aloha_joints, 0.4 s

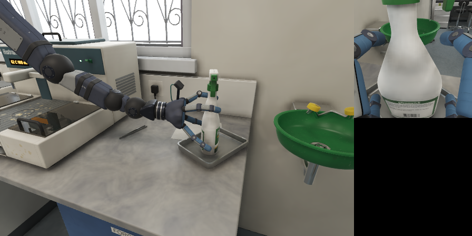R joints -60 35 35 -1 15 138, 352 615 127, 49 87 -10, 55 -39 -74, 149, tips 0 -63 146, 62 0 147, 0 103 138, -103 -1 137. Torso joints 458. Base. Camera 837 288 392, -84 35 -42, 40 92 -2
[-1.047, 0.606, 0.609, -0.010, 0.259, 2.405, 1.00, 0.000, -0.063, 0.146, 0.062, 0.000, 0.147, 0.000, 0.103, 0.138, -0.103, -0.001, 0.137, 0.458, 0.000, 0.000, 0.000]

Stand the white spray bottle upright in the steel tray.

[-1.049, 0.556, 0.706, -0.008, 0.211, 2.407, 1.00, 0.000, -0.063, 0.146, 0.063, -0.001, 0.147, 0.000, 0.103, 0.138, -0.103, 0.000, 0.138, 0.458, 0.000, 0.000, 0.000]
